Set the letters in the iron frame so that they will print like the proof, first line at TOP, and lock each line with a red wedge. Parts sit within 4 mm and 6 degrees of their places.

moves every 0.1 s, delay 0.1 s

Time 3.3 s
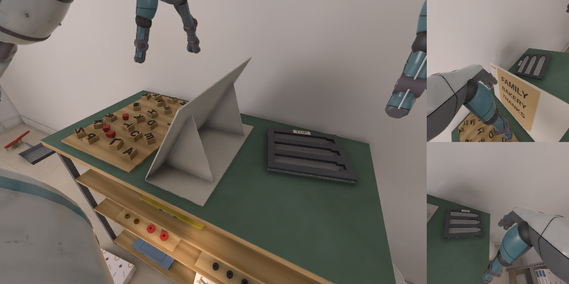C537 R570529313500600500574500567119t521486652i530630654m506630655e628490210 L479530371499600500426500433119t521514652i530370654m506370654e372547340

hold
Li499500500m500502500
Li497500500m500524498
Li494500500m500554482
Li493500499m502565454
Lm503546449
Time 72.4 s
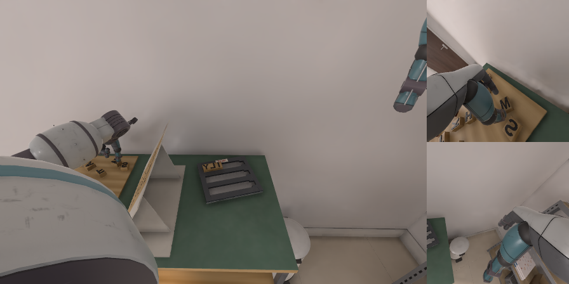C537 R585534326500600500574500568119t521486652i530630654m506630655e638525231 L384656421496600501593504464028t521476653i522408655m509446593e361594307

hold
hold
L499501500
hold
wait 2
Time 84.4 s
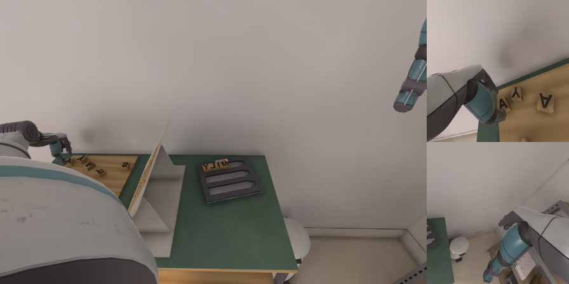C537 R585534326500600500574500568119t521486652i530630654m506630655e638525231 L328657423498600503520503402028t522476653i522408655m509446593e365614287

L500514501t500495500i501505500
L500510501i501505500
Lt500496500i501505500
Lt500497500i500504500
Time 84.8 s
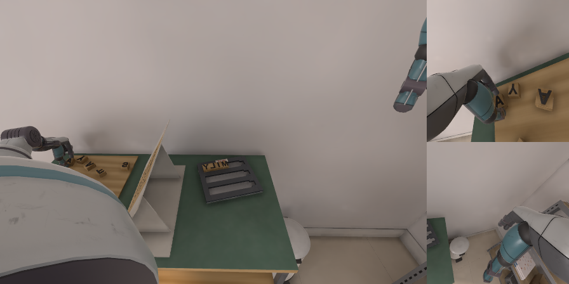C537 R585534326500600500574500568119t521486652i530630654m506630655e638525231 L328663423498600503519503402022t522472653i523412655m509446593e366616288

Lt501491498i501510498m500500499
Lt502480495i503520494m500501496
L500499500t502476494i504523493
L500493500t501479494i503521494m500500496
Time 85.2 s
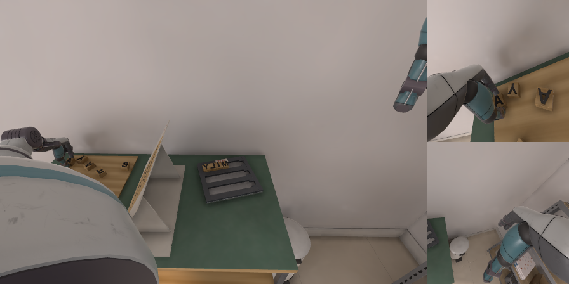C537 R585534326500600500574500568119t521486652i530630654m506630655e638525231 L328663423498600503519503402019t522470653i523416654m509446590e366616288

L502484499t501478494m500500496
L510469496t502479495i502520495m500500496
L522457492t502480495i503519495m500500496
L536452488499499499500i503519495m500500496
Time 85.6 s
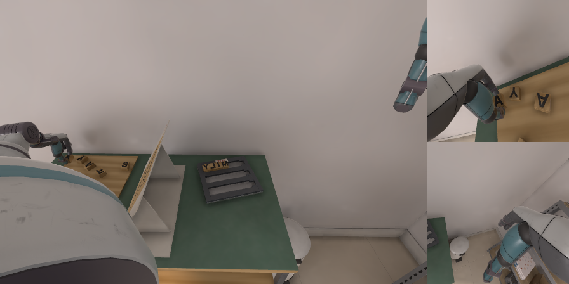C537 R585534326500600500574500568119t521486652i530630654m506630655e638525231 L331655422498600503519504402018t521470653i523415654m509446585e365615286

L548454484498499499500t502482496i503518496m500500496
L554456481497500498500m500500497
L556457481496500498500t502483496i502517496m500499497
L556457481495500497500t502484497i502516496e493490498
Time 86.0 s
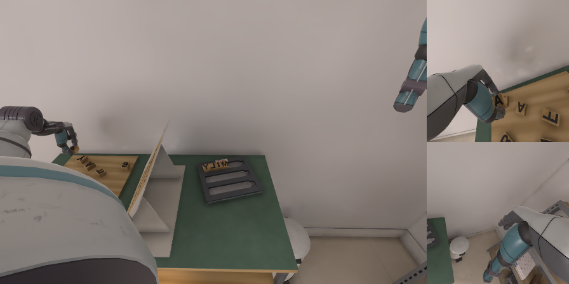C537 R585534326500600500574500567119t521486652i530630654m506630655e638525231 L350636416499600501520502402019t521470653i523415655m509446581e363614280

L556457482495500497500t502485497i502515496m500498498
L556456482495500497500t502486497i502514496
L556456482495500497500i501513497
L556456481495500497500
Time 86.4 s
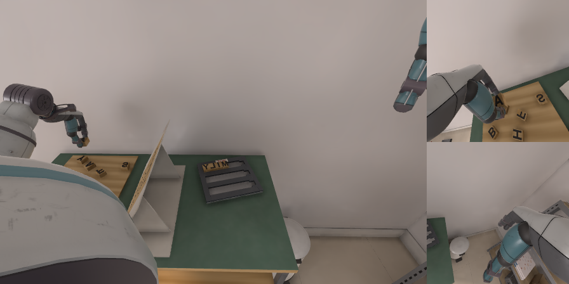C537 R585534326500600500574500568119t521486652i530630654m506630655e638525231 L372619409501600496521496402020t522470653i523415654m509444578e361610281

L556457481495500497500t502485497i502514497
L556456482495500497500t501485497
L557456482495500497500e498480529
L558458484496500497500e491466527
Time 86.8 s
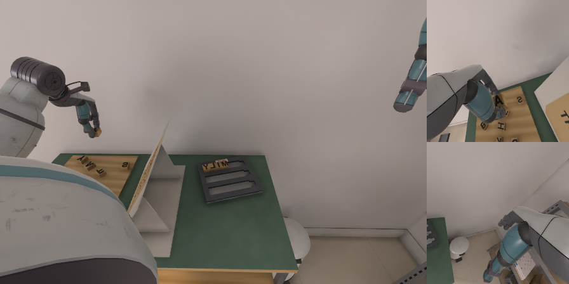C537 R585534326500600500574500567119t521486652i530630654m506630655e638525231 L395602401505600491521490403020t522470653i523415655m509444578e360606288

L561461486496500498500e493464532
L564467490e500468540
L568471497e508473547
L571480505e512470551
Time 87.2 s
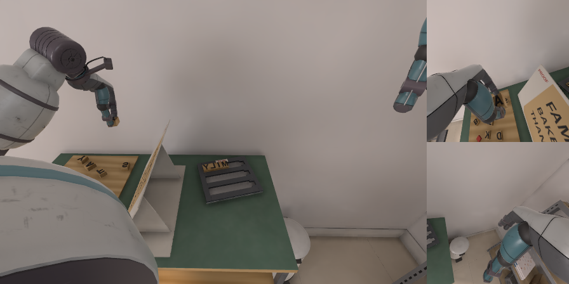C537 R585534326500600500574500568119t521486652i530630654m506630655e638525231 L419588396506599488521487403020t522470653i523415655m509444578e358594301

L572486511499500499500e516466553
L571493515t501487497i501514497e518462552
L571496518499499499500e522459552
L571501519e524456550
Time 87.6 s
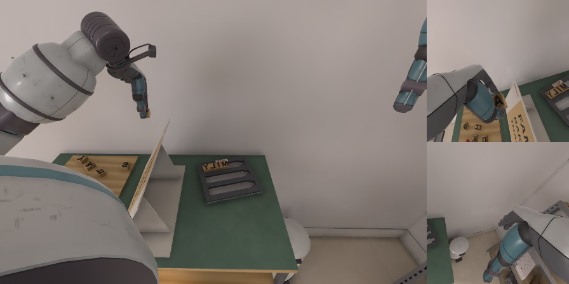C537 R585534326500600500574500568119t521486652i530630654m506630655e638525231 L448583400507599487521486403020t522470653i522415655m509444578e364580321

L571503520i502513497e528453548
L569511520e531454544
L567519519501500499500
L561532517502499499500
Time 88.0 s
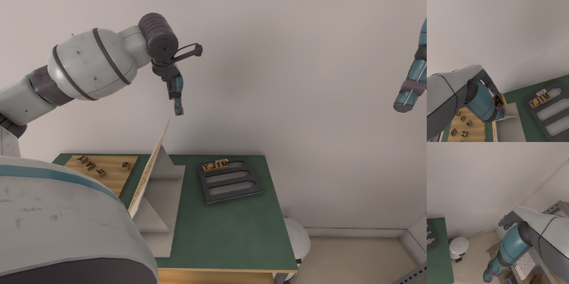C537 R585534326500600500574500567119t521486652i530630654m506630655e638525231 L475586408506599486522485404020t522470653i523415655m509444578e374562341

L555542515503499500500
L548552512504500501500
L543558510505500501500
L538562508506500501500
